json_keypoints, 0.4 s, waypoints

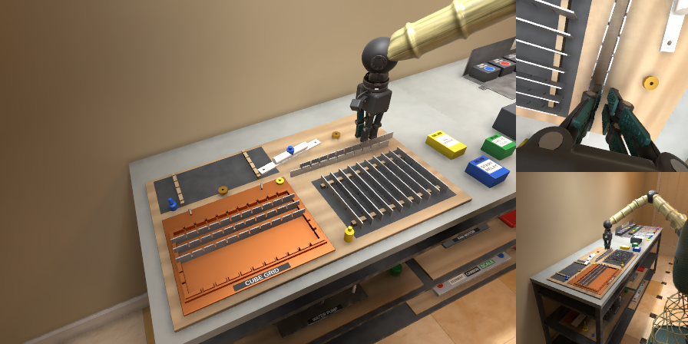R 688 -499 927, 1 -1 -100, 92 -38 1, 13. Base. Camera 340 217 1490, 57 -47 -68, -69 -71 -9
{"arm": {"points": [687.3, -498.1, 1046.8, 672.7, -492.4, 926.7, 703.2, -505.0, 926.9]}, "base": [0.0, 0.0, 0.000]}

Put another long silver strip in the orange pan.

{"arm": {"points": [687.4, -496.0, 1041.0, 672.6, -489.2, 921.0, 703.1, -501.8, 921.1]}, "base": [0.1, 0.0, 0.000]}
